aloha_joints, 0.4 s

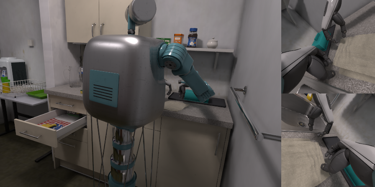R joints 49 23 -42 82 48 -65 -4, 577 -117 364, 4 4 -100, 78 62 6, 26, tips 15 26 124, 21 68 125, 4 67 125. L joints 63 17 -66 76 49 -56 13, 576 17 363, 4 -4 -100, -77 64 -6, 27, tips 15 -26 124, 21 -68 125, 4 -67 125. Torso joints 400. Base. Camera -702 -543 706, 82 52 -25, 54 -84 5
[1.096, 0.298, -1.147, 1.324, 0.862, -0.973, 0.232, 0.28, 0.015, -0.026, 0.124, 0.021, -0.068, 0.125, 0.004, -0.067, 0.125, 0.857, 0.406, -0.726, 1.439, 0.831, -1.134, -0.065, 0.28, 0.015, 0.026, 0.124, 0.021, 0.068, 0.125, 0.004, 0.067, 0.125, 0.400, 0.000, 0.000, 0.000]

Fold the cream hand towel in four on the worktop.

[1.091, 0.133, -1.157, 1.188, 0.610, -1.039, 0.553, 0.28, 0.015, -0.025, 0.124, 0.021, -0.068, 0.125, 0.004, -0.067, 0.125, 0.819, 0.402, -0.701, 1.431, 0.642, -1.138, 0.179, 0.28, 0.015, 0.026, 0.124, 0.021, 0.068, 0.125, 0.004, 0.067, 0.125, 0.400, 0.000, 0.000, 0.000]
